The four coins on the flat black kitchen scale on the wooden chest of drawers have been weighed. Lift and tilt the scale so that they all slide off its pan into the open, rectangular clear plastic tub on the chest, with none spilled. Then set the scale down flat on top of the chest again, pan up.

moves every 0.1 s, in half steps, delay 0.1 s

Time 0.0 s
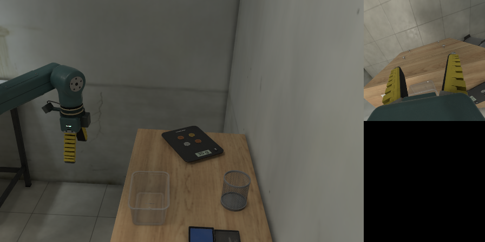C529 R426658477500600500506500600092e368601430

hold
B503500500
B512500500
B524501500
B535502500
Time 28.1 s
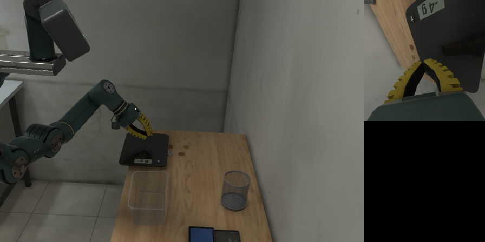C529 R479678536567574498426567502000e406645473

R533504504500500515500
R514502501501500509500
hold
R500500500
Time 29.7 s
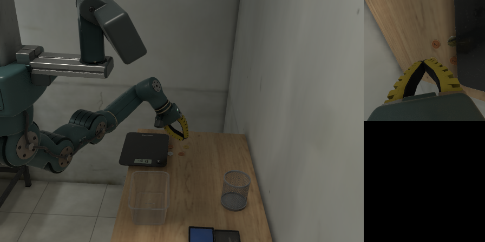C529 R509679537557582498418557502000e436636476

hold
hold
hold
R503508493
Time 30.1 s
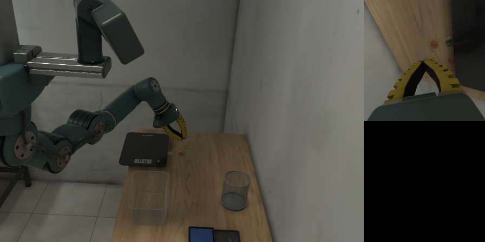C529 R509679537557582499418557502000e435636476

R505520483
R508530473
R510534469
R508530473
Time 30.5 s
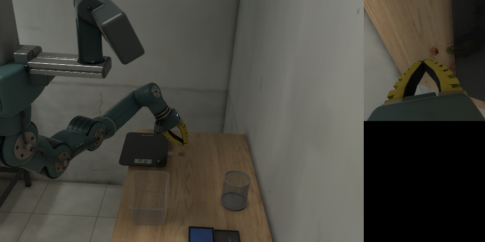C529 R511685532557582499418557502000e435642472

R506524479
R504512489
R501504496
hold
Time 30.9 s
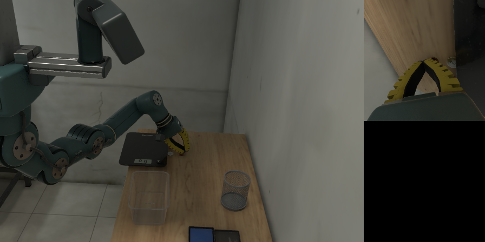C529 R512688529557582499418557502000e435645470

hold
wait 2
R500504500
R500508500
R500510500
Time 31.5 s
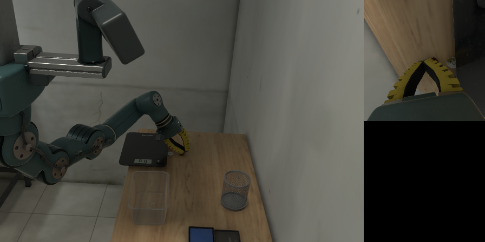C529 R511689529557582499418557502000e435645470

R500510500
R500510500
R500510500
R500510500
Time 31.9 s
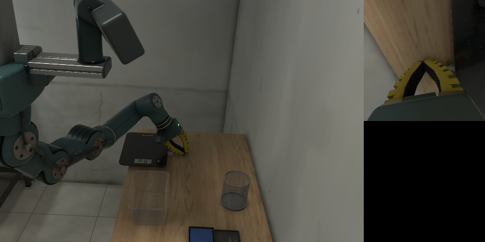C529 R512690529557582499418557502000e435646470

hold
R498500499
hold
hold
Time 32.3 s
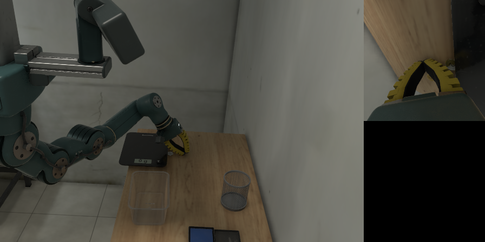C529 R512690529557582499418557502000e435645470

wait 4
R501504498
R499506497
R500508496
R500508489499500502500
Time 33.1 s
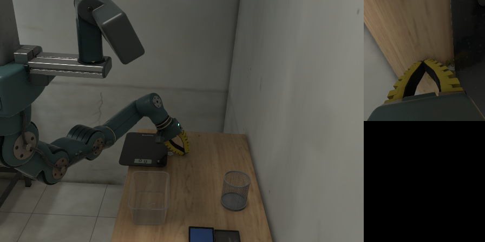C529 R511690529557582499418557502000e435646470

R500508478500500506500
R499508465499500508500
R500510457498500510500
R499510454498500510500
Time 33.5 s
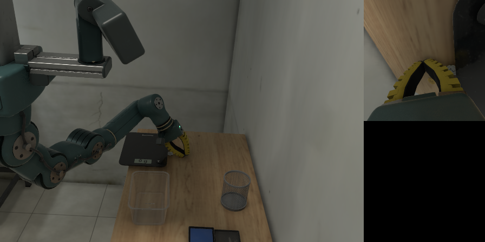C529 R511691525554584499416554502000e435647467

R499510454500500511500
R496510451500500511500
R495510448498500510500
R495510448496500509500
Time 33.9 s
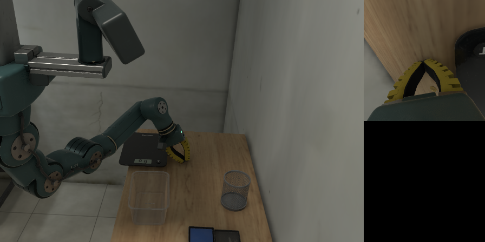C529 R511691516548588500412548502000e436651461

R493510448497500507500
R492510445499502508500
R490510444
R486508449498500506500
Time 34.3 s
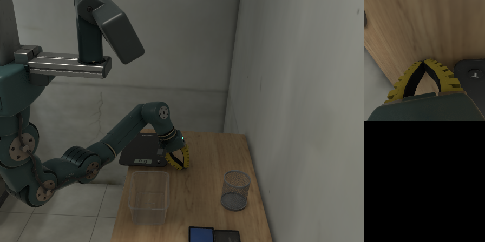C529 R510691506543590500410543503000e435655455

R475508454
R466508461
R459510467
R455510473
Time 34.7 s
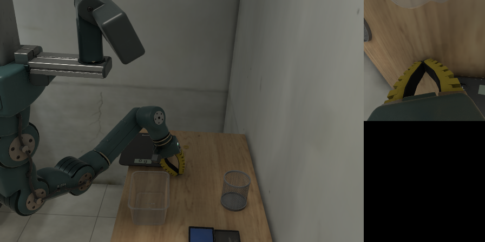C529 R503691496542591500409542502000e430660446

R452508481
R449508487498500499500
R447508492
R446508496499500497500
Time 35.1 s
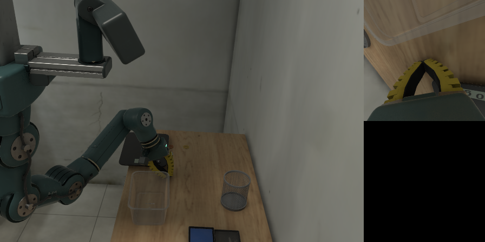C529 R495691494542591499409542502000e425663442

R447508498
R445508498498500495500
R447506498499500491500
R445506498500500489500
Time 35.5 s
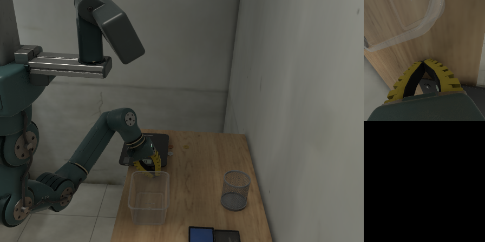C529 R483691494547588499412547502000e417666436

R448508497498500488500
R449508497498500488500
R449506497498500488500
R451506498499500491500
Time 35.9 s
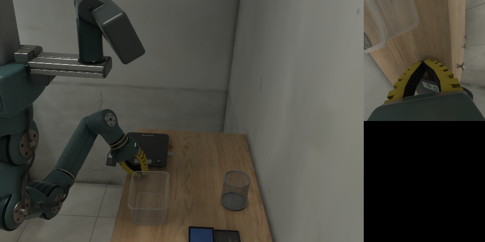C529 R474690493554584499416555502000e413668432

R458506498500500496500
R468506498
R477506499
R485506500
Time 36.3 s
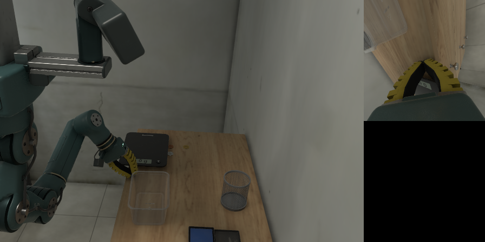C529 R466690493557582499418557502000e411669429

hold
R496504499
hold
hold
R498498499
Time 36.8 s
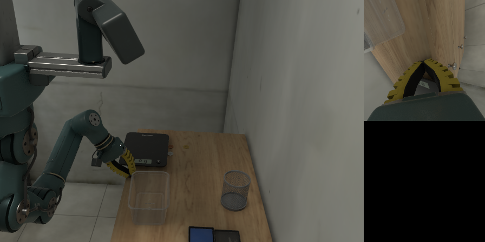C529 R465690493557582499418557502000e410669428

R496490500
R491480507
R485472516
R481474521
